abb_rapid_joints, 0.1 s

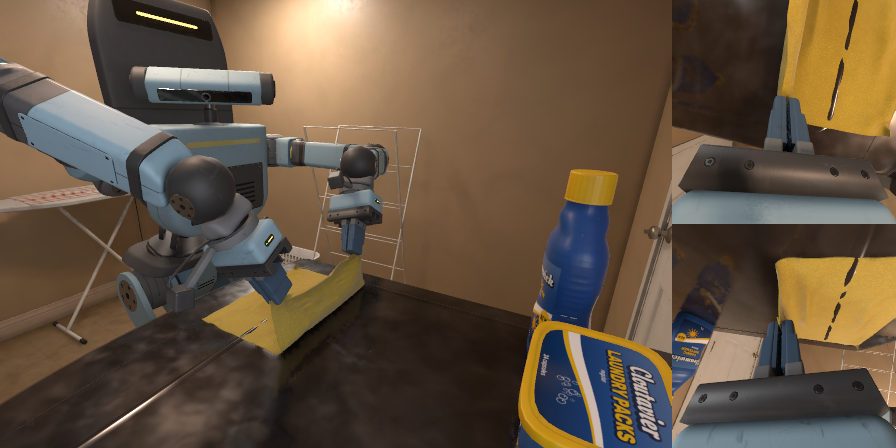R joints -43 130 27 93 -35 46 -86, 652 -408 1132, 26 43 -86, -96 2 -29, 2. L joints 90 1 -85 73 -95 60 -23, 655 -192 1128, 23 -53 -82, -96 1 -28, 2. Torso joints 318. Camera 956 -762 1369, -49 82 -29, 86 52 2
T_ROB_R: MoveAbsJ [-43.0,129.8,27.1,93.2,-35.5,45.7,-86.2], vmax, fine, tool0;
T_ROB_R: g_MoveTo 2.0;
T_ROB_L: MoveAbsJ [89.9,0.9,-84.7,72.6,-95.3,59.9,-22.5], vmax, fine, tool0;
T_ROB_L: g_MoveTo 1.8;
Set_torso [318.1];

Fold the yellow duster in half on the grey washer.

T_ROB_R: MoveAbsJ [-34.3,125.0,21.4,103.5,-42.5,37.4,-83.5], vmax, fine, tool0;
T_ROB_R: g_MoveTo 0.0;
T_ROB_L: MoveAbsJ [92.3,3.5,-87.7,83.7,-104.7,56.9,-12.9], vmax, fine, tool0;
T_ROB_L: g_MoveTo 0.3;
